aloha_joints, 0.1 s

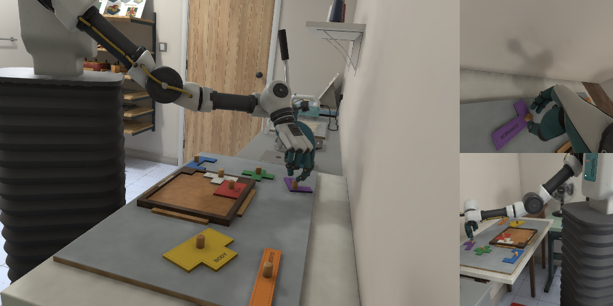R joints 44 3 43 -34 -76 76, 611 -356 899, 0 0 -100, 31 -95 -1, 22, tips 15 28 124, 24 66 126, 7 66 126, -10 40 66, -21 39 60. Torso joints 431. Base. Camera 200 -1107 1204, 27 92 -30, 96 -26 8
[0.776, 0.048, 0.742, -0.587, -1.322, 1.321, 0.23, 0.015, 0.028, 0.124, 0.024, 0.066, 0.126, 0.007, 0.066, 0.126, -0.010, 0.040, 0.066, -0.021, 0.039, 0.060, 0.431, 0.000, 0.000, 0.000]

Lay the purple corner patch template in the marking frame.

[0.777, 0.049, 0.718, -0.589, -1.302, 1.332, 0.23, 0.015, 0.028, 0.124, 0.024, 0.066, 0.126, 0.007, 0.066, 0.126, -0.010, 0.040, 0.066, -0.021, 0.039, 0.060, 0.431, 0.000, 0.000, 0.000]
